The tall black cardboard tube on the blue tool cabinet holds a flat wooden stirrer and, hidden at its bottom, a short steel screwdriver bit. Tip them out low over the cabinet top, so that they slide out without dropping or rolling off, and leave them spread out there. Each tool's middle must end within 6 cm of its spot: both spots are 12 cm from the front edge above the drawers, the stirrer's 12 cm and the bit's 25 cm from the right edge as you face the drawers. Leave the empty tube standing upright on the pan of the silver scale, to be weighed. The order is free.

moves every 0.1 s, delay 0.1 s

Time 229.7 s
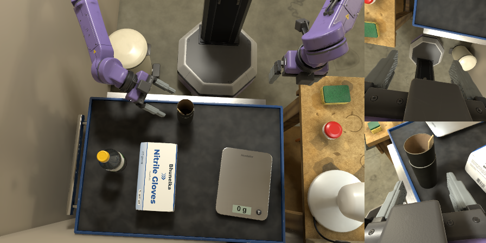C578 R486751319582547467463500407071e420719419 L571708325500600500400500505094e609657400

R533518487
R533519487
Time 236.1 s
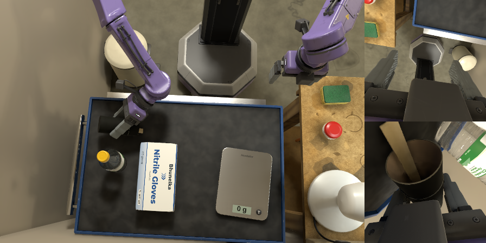C578 R439760300429542444522438425058e439698394 L571708325500600500400500505094e609657400

R503497500500500506500
R502497500500500506500
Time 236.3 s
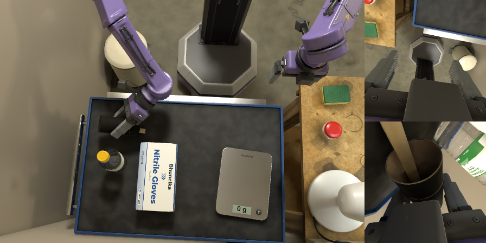C578 R439759300427540444525439425058e440697393 L571708325500600500400500505094e609657400

R502497500500500506500
R502497500500500505500
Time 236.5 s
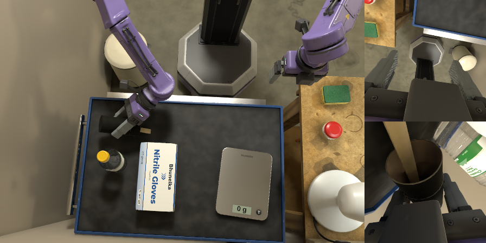C578 R440759300426537444527440425058e441696392 L571708325500600500400500505094e609657400

R502497500501500504500
R502498500500500503500
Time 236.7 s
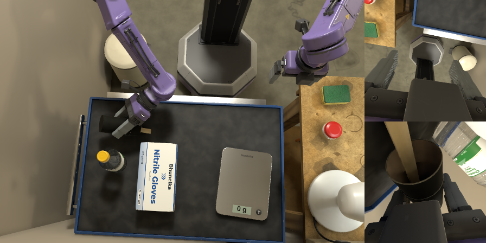C578 R440758300425534444529441425058e443696391 L571708325500600500400500505094e609657400

hold
hold
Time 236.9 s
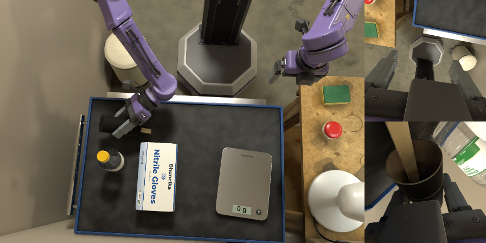C578 R440758300424534444530442424058e443696390 L571708325500600500400500505094e609657400

hold
hold
R492499501501500499500
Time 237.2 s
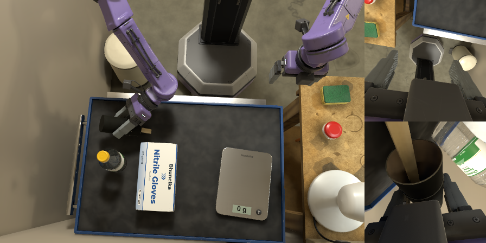C578 R441758300424533444530442425058e444696390 L571708325500600500400500505094e609657400

R483498501
R471497502501500500500
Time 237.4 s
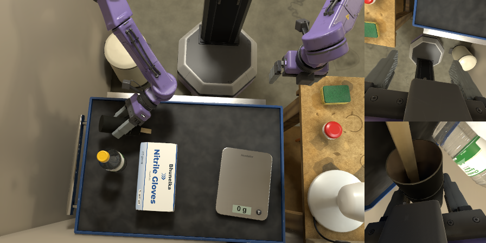C578 R439758300424534444530442424058e443696390 L571708325500600500400500505094e609657400

R463496503500500502500
R457496504500500504500
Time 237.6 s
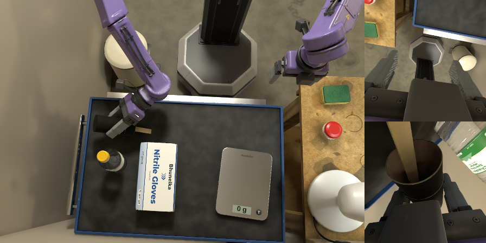C578 R434757300424534445530442424058e441696393 L571708325500600500400500505094e609657400

R457496503500500505500
R463496502500500504500
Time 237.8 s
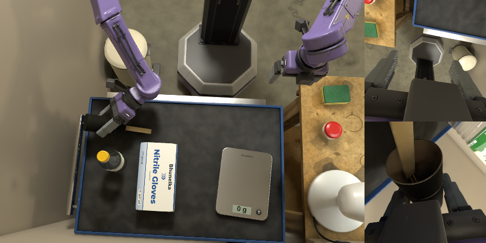C578 R426757301423532444531443424058e437697396 L571708325500600500400500505094e609657400

R471497502
R483498501
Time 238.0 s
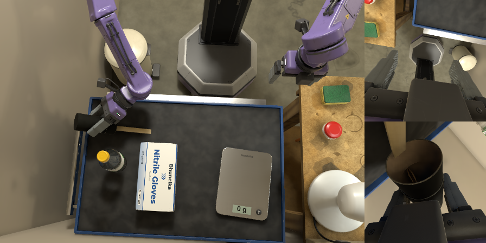C578 R419756301422530445533444424058e435698398 L571708325500600500400500505094e609657400

R493499501
hold
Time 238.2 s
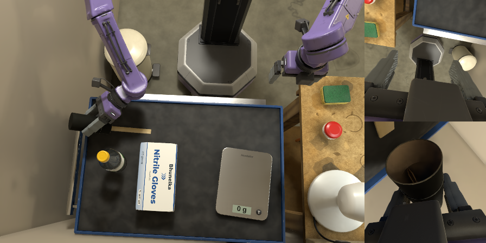C578 R416756301422530445533444424058e433698400 L571708325500600500400500505094e609657400

hold
hold
R512499500500502501500
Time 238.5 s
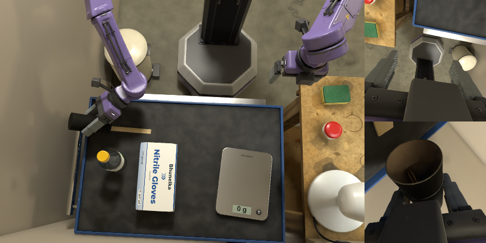C578 R416756301422530445533444424058e433698400 L571708325500600500400500505094e609657400

R525498500500503502500
R542496500501504504500
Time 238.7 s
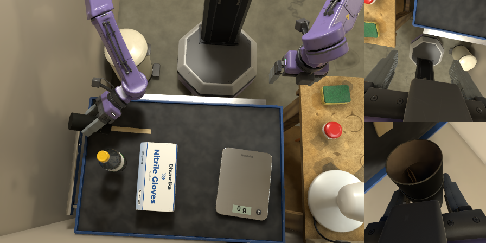C578 R417756301422530445532444424058e434698400 L571708325500600500400500505094e609657400

R553495500501506505500
R560494502501507506500
